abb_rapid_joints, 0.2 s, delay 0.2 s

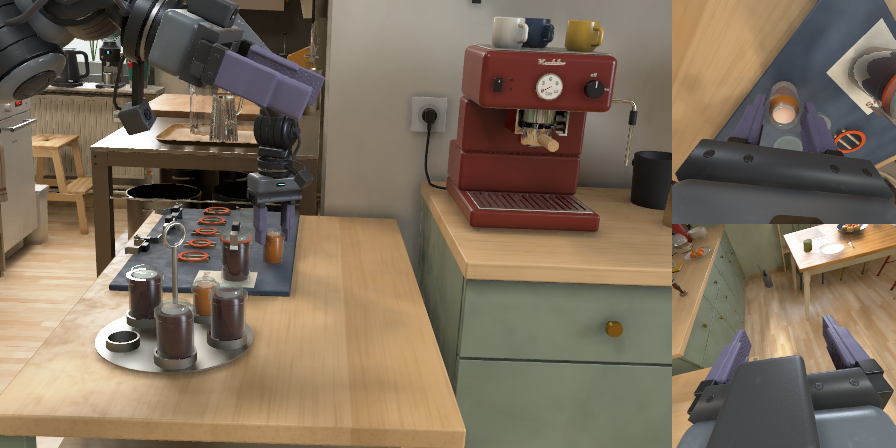R joints -7 22 -6 135 10 -59 16, 526 -291 1228, 93 -9 -36, -10 -100 1, 94. L joints 74 48 -126 69 -41 6 -124, 462 452 867, -1 0 -100, -87 -50 0, 45. Torso joints 605. Base. Camera 544 -961 1302, 3 96 -28, 100 -1 4
T_ROB_R: MoveAbsJ [-7.3,22.0,-5.5,134.7,10.1,-59.2,15.8], vmax, fine, tool0;
T_ROB_R: g_MoveTo 94.0;
T_ROB_L: MoveAbsJ [74.2,48.0,-126.4,68.6,-41.5,5.7,-123.6], vmax, fine, tool0;
T_ROB_L: g_MoveTo 45.1;
Set_torso [605.0];
Set_base [0.0,0.0,0.0];

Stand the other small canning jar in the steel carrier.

T_ROB_R: MoveAbsJ [-7.4,22.0,-5.6,134.6,10.3,-59.0,15.7], vmax, fine, tool0;
T_ROB_L: MoveAbsJ [76.2,50.5,-124.7,72.1,-44.4,4.1,-124.1], vmax, fine, tool0;
T_ROB_L: g_MoveTo 40.3;
Set_torso [605.9];
